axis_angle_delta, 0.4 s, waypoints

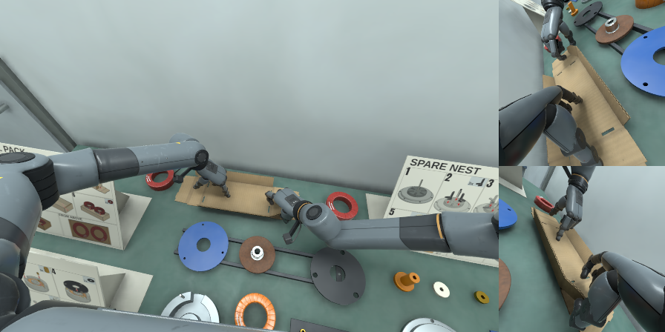R 485 -52 25, 19 12 -98, 79 57 22, 23, tips 18 19 108, 26 73 109, 6 44 75, -13 40 67. L 539 185 28, 4 23 -97, -3 97 23, 72, tips 17 13 122, 29 -107 123, 6 -44 75, -13 -40 67. Base. Head 6 52. Camera 121 6 719, 61 6 -79, 10 -99 0

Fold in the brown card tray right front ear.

right position: 2.5 2.2 0.6; rotation: 0.00 0.03 1.00 6.5; gripper: 2.2; thumb: -0.1 0.0 0.0; index: 0.0 0.0 0.0; middle: 0.0 0.0 0.0; ring: 0.0 0.0 0.0
left position: 0.0 0.8 -1.2; rotation: 1.00 0.02 0.08 2.9; gripper: 5.7; thumb: 0.0 0.0 -0.1; index: -0.1 0.6 0.1; middle: 0.0 0.0 0.0; ring: 0.0 0.0 0.0
base: 0.0 0.0 0.0
head: -0.1 -0.1
